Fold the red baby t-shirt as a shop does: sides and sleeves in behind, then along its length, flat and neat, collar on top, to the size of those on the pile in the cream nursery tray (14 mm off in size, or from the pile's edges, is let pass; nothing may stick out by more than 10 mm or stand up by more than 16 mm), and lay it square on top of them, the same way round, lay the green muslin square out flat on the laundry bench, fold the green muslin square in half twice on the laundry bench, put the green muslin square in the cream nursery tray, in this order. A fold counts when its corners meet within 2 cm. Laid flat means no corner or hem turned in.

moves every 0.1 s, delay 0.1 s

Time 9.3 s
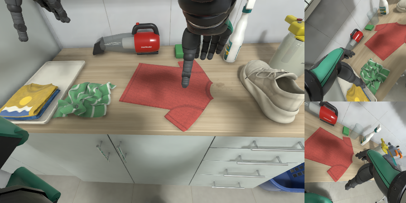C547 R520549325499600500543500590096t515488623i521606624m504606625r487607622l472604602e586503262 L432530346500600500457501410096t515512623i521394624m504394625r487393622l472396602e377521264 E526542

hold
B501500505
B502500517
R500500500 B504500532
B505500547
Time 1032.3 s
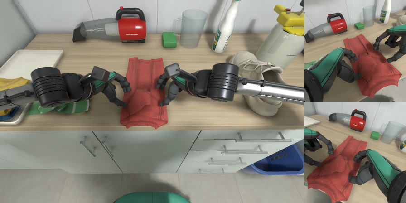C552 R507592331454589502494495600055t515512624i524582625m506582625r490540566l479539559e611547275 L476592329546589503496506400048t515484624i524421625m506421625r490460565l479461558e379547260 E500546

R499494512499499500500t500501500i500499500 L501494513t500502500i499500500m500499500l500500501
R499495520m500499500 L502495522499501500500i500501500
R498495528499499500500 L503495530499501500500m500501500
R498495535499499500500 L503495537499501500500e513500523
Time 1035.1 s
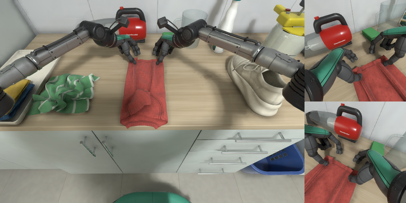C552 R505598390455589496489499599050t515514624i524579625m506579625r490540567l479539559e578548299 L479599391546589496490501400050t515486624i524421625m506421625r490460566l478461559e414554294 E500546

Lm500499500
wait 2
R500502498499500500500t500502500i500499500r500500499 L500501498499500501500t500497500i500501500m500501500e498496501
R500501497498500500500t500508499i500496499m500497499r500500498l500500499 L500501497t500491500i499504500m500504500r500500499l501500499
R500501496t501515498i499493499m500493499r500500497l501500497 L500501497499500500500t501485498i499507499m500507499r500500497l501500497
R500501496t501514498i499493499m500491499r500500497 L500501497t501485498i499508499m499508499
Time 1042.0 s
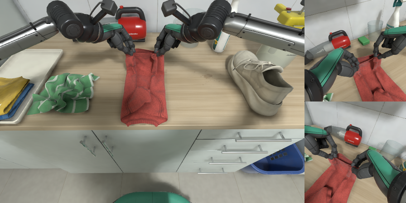C553 R505576365454589504489490599000t516543622i523556624m506555624r490543556l478542551e600539288 L479576365546588504490510401000t517455622i523443625m506447623r490457556l478458551e392545280 E500546

B458500501
L500494492 B455500501
B461499500
B474499500
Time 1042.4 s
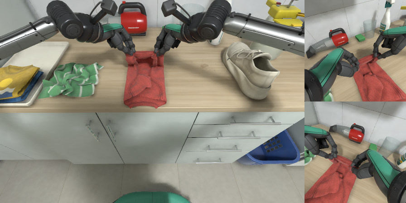C552 R505575366454589505489489599000t516543622i523556624m506555624r490543556l478542551e600539292 L479575366547588505490511401000t517455622i523443625m506447623r490457556l478458551e392546285 E500546

hold
hold
hold
hold
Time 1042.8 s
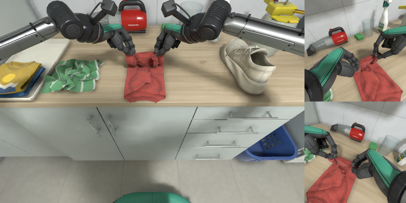C553 R505576365454589504489490599000t516543622i523556624m506555624r490543556l478542551e600539288 L479576365546588504490510401000t517455622i523443625m506447623r490457556l478458551e392545280 E500546

hold
hold
hold
hold
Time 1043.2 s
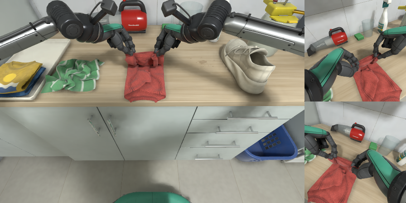C552 R505575365454589504489489599000t516543622i523556624m506555624r490543556l478542551e600539289 L479575366546588505490511401000t517455622i523443625m506447623r490457556l478458551e392546281 E500546

hold
hold
hold
R500502496502500500500 L500502495502500500500
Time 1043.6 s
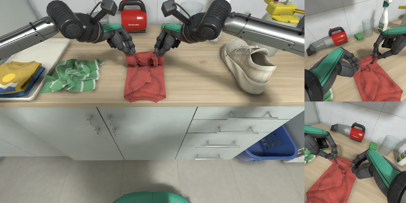C552 R505575365454589504489490599000t516543622i523556624m506555624r490543556l478542551e600539289 L479575365546588505490510401000t517455622i523443625m506447623r490457556l478458551e392545281 E500546

R500505492504499501500 L500505492504501500500
R501507489505498501500 L500507489505502499500
R501508487506498501500 L501508487506502499500
R501510485506499501500 L500510486506501499500
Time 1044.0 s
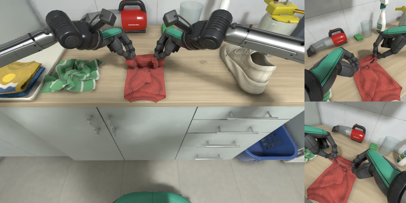C552 R505578362453588509487484598000t516543622i523556624m506555624r490543556l478542551e602541286 L479578362547588509488516402000t517455622i523443625m506447623r490457556l478458551e390547278 E500546

R500511485506499501500 L500510485506501499500
R500510485506498501500 L500511485506502499500
R500510485506498501500 L500511485506502499500
R500510485506498501500 L500510486506502499500
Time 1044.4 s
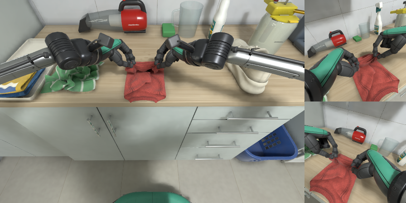C552 R506582356452586516486474596000t516543622i523556624m506555624r490543556l478542551e606545282 L479582356548586516487526404000t517455622i523443625m506447623r490457556l478458551e386549272 E500546

R500510486505498501500 L500509487505502499500
R500510487505499501500 L500509488505501499500
R500509489504499501500 L500509489505501499500
R500507490504499501500 L500508490504501499500
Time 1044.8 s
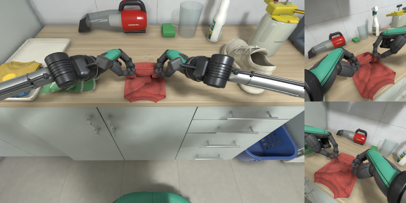C552 R506587350450584522484466593000t516543622i523556624m506555624r490543556l478542551e609549277 L479586351550584523485534407000t517455622i523443625m506447623r490457556l478458551e383552267 E500546

R500505492503499501500 L500506492503501499500
R500503495
hold
L500500500
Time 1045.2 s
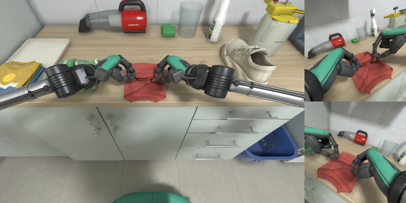C552 R506588347449583524483463591000t516543622i523556624m506555624r490543556l478542551e610552275 L479589348551583525484537409000t517455622i523443625m506447623r490457556l478458551e382554263 E500546

hold
R500500500
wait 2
R500500500501500500500
Re500497501 L499499499
hold
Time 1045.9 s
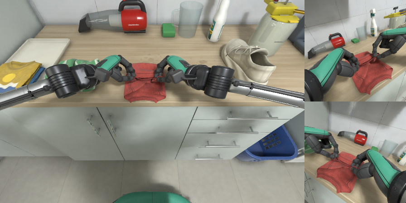C552 R506589348449582525484463591000t516543622i523556624m506555624r490543556l478542551e610552274 L479589348551583525484537409000t517455622i523443625m506447623r490457556l478458551e382554263 E500546

L500500500
hold
hold
hold
R500500497 L500500496501500500500
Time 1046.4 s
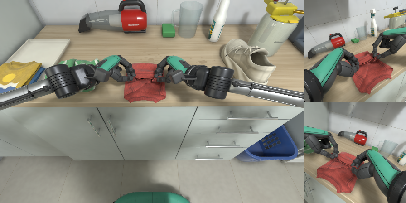C552 R506589348449582525484463591000t516543622i523556624m506555624r490543556l478542551e610551275 L479589348551583525484537409000t517455622i523443625m506447623r490457556l478458551e382554263 E500546

R500501494501500500500 L500501493502500500500
R500502491503499500500 L500502492502500500500
R500503490503499500500 L500502491503501499500
R500503491503499501500 L499503491503501499500
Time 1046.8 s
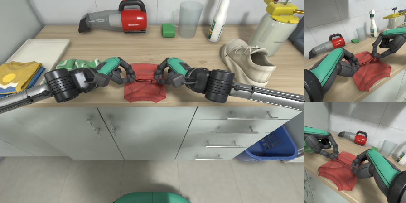C552 R506589345449582526483461590000t516543622i523556624m506555624r490543556l478542551e611552273 L479589346551582527484539409000t517455622i523443625m506447623r490457556l478458551e382554261 E500546

R500504491503499501500 L499504492503500500500
R501505492503500501500 L500505493503500499500
R500505493503500501500 L500505494504501499500
R500505494503499501500 L500505494
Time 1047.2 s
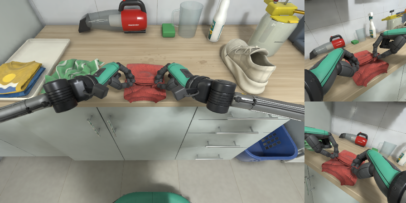C552 R506591342448580529483456588000t516543622i523556624m506555624r490543556l478542551e613555270 L479591343552580530484544411000t517455622i523443625m506447623r490457556l478458551e380556258 E500546

R500506495503499500500 L500506494503500499500e499502496
R500506496503500500500 L500506496503500499500e500503496
R500506497 L500506497502500500500
R500505498502500501500 L500505498502500500500
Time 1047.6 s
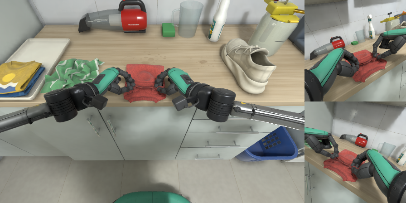C552 R506594340447578533482452586000t516543622i523556624m506555624r490543556l478542551e613558268 L479593340553578533484548414000t517455622i523443625m506447623r490457556l478458551e380557255 E500546

R500505498 L500505499
R500503499501500500500
hold
hold
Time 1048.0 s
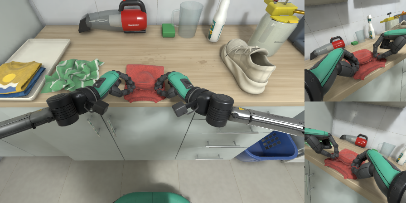C552 R506596339447577534483451585000t516543622i523556624m506555624r490543556l478542551e613559266 L479596340553578535484549415000t517455622i523443625m506447623r490457556l478458551e380559254 E500546

R500499500
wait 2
R500500498 L500500498
R500500497 L500500496
R500500496 L500500495
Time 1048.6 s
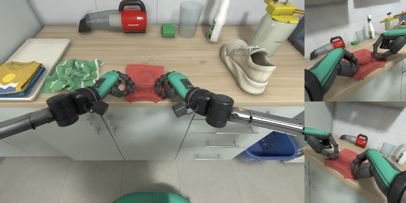C552 R506596339447577534483450585000t516543622i523556624m506555624r490543556l478542551e613559266 L479596339553578535484549415000t517455622i523443625m506447623r490457556l478458551e380559254 E500546

R500500496 L500500495
R500500496 L500500496
R500500496 L500500496
hold
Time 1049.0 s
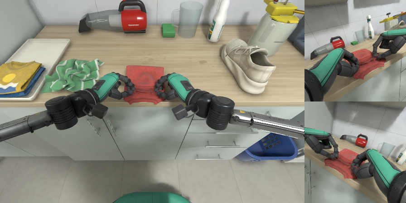C552 R506596337447577534483450585000t516543622i523556624m506555624r490543556l478542551e613560266 L479596338553578535484549415000t517455622i523443625m506447623r490457556l478458551e380559253 E500546

hold
hold
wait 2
R501499499496500499500t500502500m500499500 L500499499496500500500t500489496i499509497m500505498r500500501l500500501
R501499498491500498500t500501500i500498500 L500499498492500501500t499498499i499505498m500500499r500501504l500500503
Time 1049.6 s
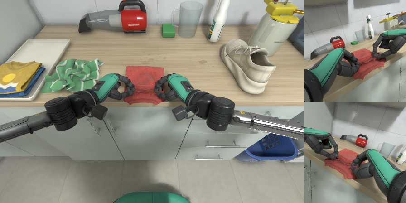C552 R506596337447578534483451585000t516543622i523556624m506555624r490543556l478542551e613560265 L479596337553578534484549414000t517455622i523443625m506447623r490457556l478458551e380559253 E500546

R501499498489500498500t500499500i500499500m499500500r500499502l500499501 L499499499491501502500t498507502i500499500m500495502r500502508l501502506
R500499499490500498500t499494501i500502500m500503500r500499503l500499503 L499499499491501503500t498510502i500498500m500494502r500502505l501503507
R501498498493499499500t499489502i500507501m500507501r500498508l501497506 L499498498492500502500t498516502i500492500m500490502l501502505
R501498497496499499500t499492502i500505501m500504501r500499505l501498507 L499498496495500501500t499508502i500496501m500496501r500500502
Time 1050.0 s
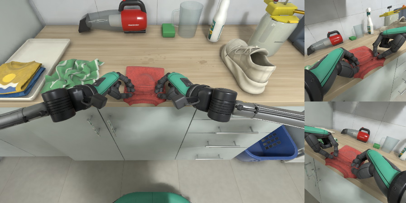C552 R506596336449583522481465592002t515539623i523556624m506557624r490542558l478541553e613555268 L479596336551583523482536409005t515462623i523442625m506442625r490459562l479461557e379554256 E500546

R501498496500500500500t500491501i500507501m500506501 L499499496500500500500t500507501i500494500m500494500r500500502l500500502
R501497497504500501500t500497500i500502500m500502500r500500502 L499498498503500499500t500502500i500498500m500498500
R501495499504501501500t500494500i500505500m500505500r500500502 L499496499504499499500t500504500i500496500m500496500r500500502
R501494502503502500500t500499500i500501500m500501500r500500502l500500501 L499494501503498500500t500501500i500499500m500499500
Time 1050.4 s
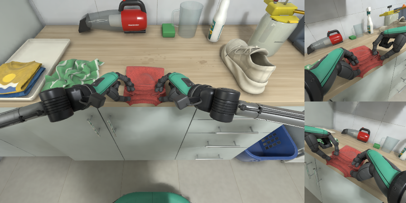C552 R507595334449583523481463591018t515530625i523563625m506563625r490541564l479539559e614555268 L478595335551583523483537409020t515471625i523436625m506436625r490459564l478461560e379553255 E500546

R500491505500503500500t500494500i500506500m500506500r500500502e499495505 L499491504500497500500t500505500i500494500m500494500
R500490506497504500500t500498500i500502500m500502500 L500490506497496500500t500502500i500498500m500498500
R500491507496505499500t500493500i500507500m500507500 L500491507496496501500t500507500i500493500m500493500
R500493508496504499500t500499500i500501500m500501500 L500492507496496501500t500502500i500499500m500499500
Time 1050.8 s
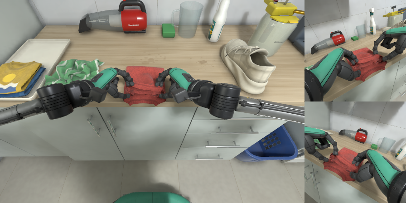C552 R507591337450583524486465592026t515526625i523567625m506568625r490541566l479539560e614553269 L478591337550583525487536407028t515474625i523432625m506432625r490459565l478461560e379553256 E500546

R500495510497504499500t500494500i500506500m500506500 L500495509497496501500t500507500i500494500m500494500
R500497512497504500500t500499500i500501500m500501500 L500497511498496500500t500501500i500499500m500499500
R500498515497504500500t500493500i500507500m500507500 L500498515498497500500t500507500i500493500m500493500
R501499518498503499500t500498500i500501500m500501500 L499499518498497501500t500501500i500499500m500499500
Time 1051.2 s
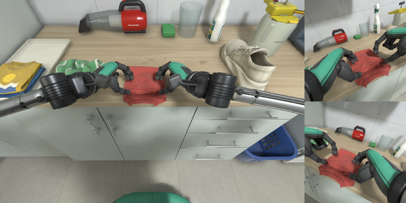C552 R507589341452585523491469595035t515522625i523572626m506572625r490541566l479539560e612553273 L478589341548584524492531405037t515479625i524427625m506427625r490459565l478461560e380554260 E500546

R500499519498503499500t500493500i500506500m500506500 L500499519498497500500t500507500i500494500m500493500
R501499520498503500500t500499500i500501500m500501500 L500499519498497500500t500501500i500499500m500499500e507500513
R501499519498502500500t500494500i500507500m500506500 L500499519498497500500t500507500i500493500m500493500
R501498518498502500500t501499500i500501500m500501500 L500498517498498500500t501501500i500499500m500499500
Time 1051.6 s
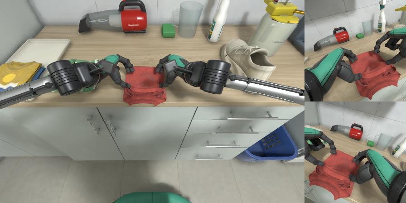C552 R507589350454586522495473596045t514517625i524577626m506577625r490541566l479539560e608552277 L477589350546585523496528404047t514484625i524422625m506422626r490459565l478461560e384555265 E500546

R500498515498502500500t501493500i500506500m500506500 L499499514498499500500t501506500i500494500m500494500
R500499511498501500500t500498500i500501500m500501500e495495507 L499499511498499500500t500501500i500499500m500499500
R500501507t500493500i500507500m500507500 L499501507t500507500i500493500m500493500
R500503505499501500500t500499500i500502500m500502500 L500503504t500502500i500498500m500498500
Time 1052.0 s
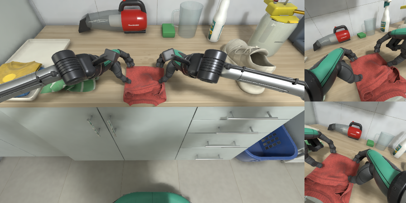C552 R507589356454586520497476597054t515512625i524581626m506581626r490541566l479539560e606551280 L477589355546586521498525403056t515488625i524418625m506418626r490459565l478461560e386555269 E500546

R500506503500501500500t500494500i500507500m500507500 L500505503t500507500i500493500m500493500
R500506503501500500500t500498500i500502500m500502500 L500506503t500503500i500498500m500498500
R500507502t500492500i500507500m500507500 L500507502t500508500i500492500m500493500
R500506501500500500500t500489500i500511500m500511500 L500506501t500511500i500489500m500489500
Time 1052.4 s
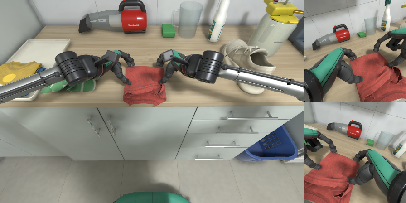C552 R507591357454586520498476597064t515507625i524587626m506587626r490541566l479539560e605552281 L477591357546586521498525403067t515494625i524412626m506412626r490459565l478461560e387556270 E500546

Rt500486500i500511500m500514500 L500503501t500512500i500488500m500488500
Ri500510500
R500500500
hold
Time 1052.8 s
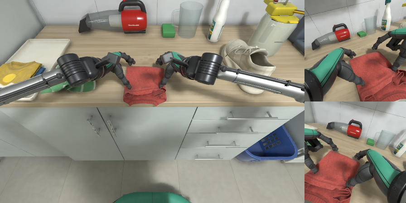C552 R507593358454586520498476597092t515493625i524601626m507601626r490541566l479539560e604553281 L477593357546586521498525403092t515507625i524399626m506400626r490459565l478461560e387557270 E500546

hold
R500502498499500500500t500502500i500498500m500498500 L500502498499499501500t500499500i500502500m500502500
R500503497498499500500i500501500m500499500 L500504497t500498501i500501501m500501500
R500504498497499500500t500509502i500497501m500496500r500500499l500501499 L501504498498500500500t500491502i500504501m500505500r500500499l500500498
R500503499496499500500t500503500i500496500m500496500r500499500l501500500 L500504499496501500500t500497500i500503500m500503500r500500501l501500500
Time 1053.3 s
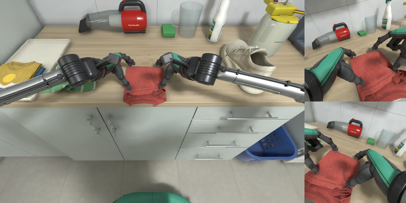C552 R507594357454587519497478597090t515495625i524601626m506600626r490541566l479539560e605553281 L477594357545587521499524403090t515506625i524400626m506401626r490459565l478461560e388557270 E500546

R500503500496500500500i500496500 L500503499496501500500t500500499
R500502501496500500500r500500501 L500502500496500500500
R500502501495500499500t499499500i500502500 L500503501495500500500t500499500m500503500
R500503501495500499500t500509501i500497501m500494500r500501498l500501498 L500503501494500500500t500489502i500505501m500508500r500500497l500500498
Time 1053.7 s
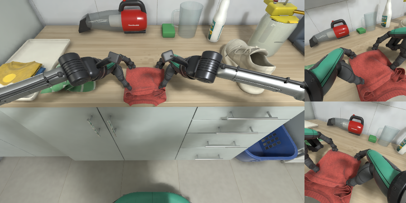C552 R507595357454588513497484599084t516498625i524597626m506597626r490540566l479539560e604552282 L477595356546588516498519402084t515503625i524404626m506403626r490459566l479461560e388556271 E500546

R500503500496500500500t500518501i499491501m500490499r500500497l500500497 L500502501495500500500t500480501i499509501m500512499
R500502500496500500500t500521500i499489501m500489499 L500502501496500500500t500480501i499510501m500511499l501500497
R500502501496500500500t500516499i500492500m500492499r500500497l501500497 L500502501495500500500t500486499r500500497l501500497
R500502501496500500500t500506499i500496499r500500497 L500502501495500500500t500497499i500503499
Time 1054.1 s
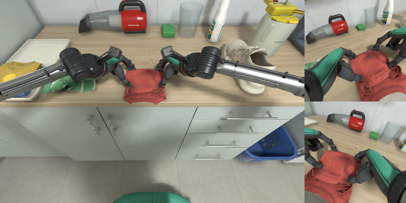C552 R507596357454589507496491599061t516512626i523590627m507588625r490540564l479539557e603551283 L477596356546588509498511401059t516487626i523412627m506414625r490459564l479461558e389556273 E500546

R500502501496500500500t500503499i500494499m500493500l501501498 L500502501496500501500t499503499r500500497l500500498
R500502501497500500500t499501499i500494499m500493500r500500497l500500498 L500502501497500501500t499499498i501507498m500508500r500500497l500500498
Rt499500499l500500498 L500502500498500500500t499500499i501505499m500507500l500500498
Ri501496499m499495500r500501498l500501498 L500501500r499499498l500499499
